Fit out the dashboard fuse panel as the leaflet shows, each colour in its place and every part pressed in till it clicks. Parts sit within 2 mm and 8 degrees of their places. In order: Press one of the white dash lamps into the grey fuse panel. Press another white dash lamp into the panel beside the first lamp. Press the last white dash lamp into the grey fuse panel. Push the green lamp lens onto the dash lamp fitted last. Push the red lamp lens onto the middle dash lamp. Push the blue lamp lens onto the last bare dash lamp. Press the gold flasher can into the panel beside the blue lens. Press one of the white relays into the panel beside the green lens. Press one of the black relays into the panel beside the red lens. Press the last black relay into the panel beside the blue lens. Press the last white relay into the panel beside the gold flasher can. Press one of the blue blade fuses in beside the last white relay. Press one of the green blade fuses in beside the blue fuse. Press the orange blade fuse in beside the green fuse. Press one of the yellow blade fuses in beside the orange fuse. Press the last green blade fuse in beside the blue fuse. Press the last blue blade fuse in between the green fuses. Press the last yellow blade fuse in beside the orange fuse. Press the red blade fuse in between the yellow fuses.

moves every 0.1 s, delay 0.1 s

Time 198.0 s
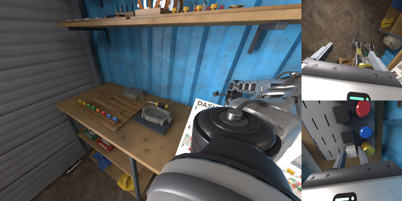C533 R609615374500600500555500584033e591534309 L395542201500600500553500585110e426491136 E442532

hold
R500496500
R500490500
R498481501
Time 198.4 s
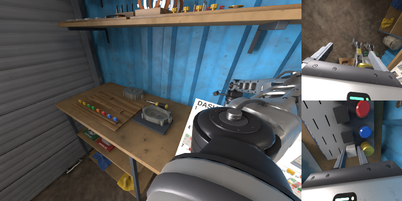C533 R609614374500600500555500584033e592534309 L395542201500600500553500585110e426491136 E442532

R495470504
R484468510500500500488
R469475519
R456485522e491496515
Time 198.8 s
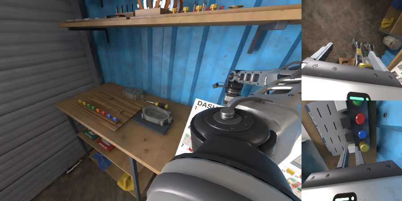C533 R602601379500600500555500584021e590527310 L395543201500600500553500585110e426491136 E442532

R450491518
R447494514
R446496511
R446498510
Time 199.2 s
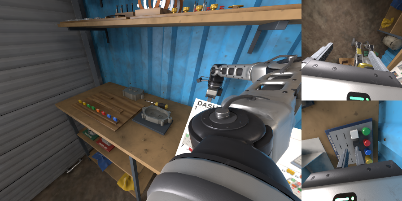C533 R579597385500600500555500584021e586525316 L395543201500600500553500585110e426491136 E442532

R446500509500499500500e489505515
R446500509
R446501509
R446502508
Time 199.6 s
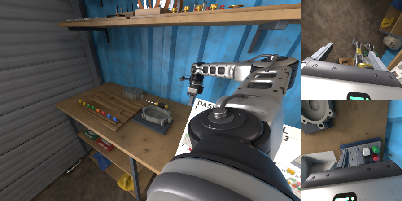C533 R558597389501600500554500584021e582527321 L395542201500600500553500585110e426491136 E442532

R445502507
R445503505
R445504503
R445504501
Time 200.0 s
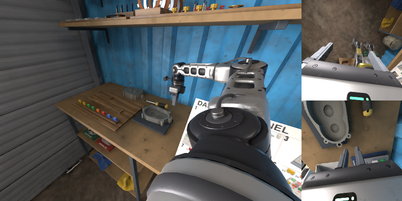C533 R534598392501600500554500584021e573531331 L395542201500600500553500585110e426491136 E442532

R446504499
R446504497
R446505496
R446506494
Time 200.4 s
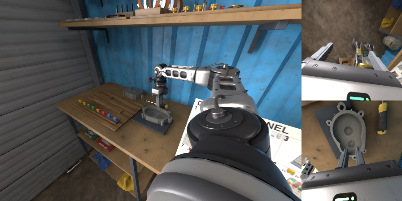C533 R507600391501600500554500584021e558539340 L395542201500600500553500585110e426491136 E442532

R446506493e466511513
R446506492
R446506493
R446508492
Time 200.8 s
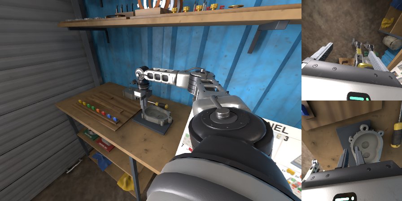C533 R483603388501600500554500584021e541544346 L395542201500600500553500585110e426491136 E442532

R446509491
R447509491
R447510491500499501500
R450511492
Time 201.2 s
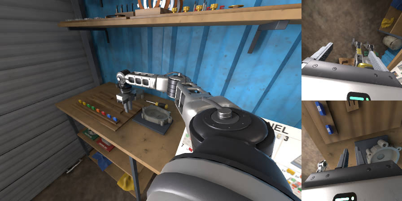C533 R463607385500600500554500584021e526548347 L395542201500600500553500585110e426491136 E442532

R454512492
R464511494501500500500
R477511496
R488510498
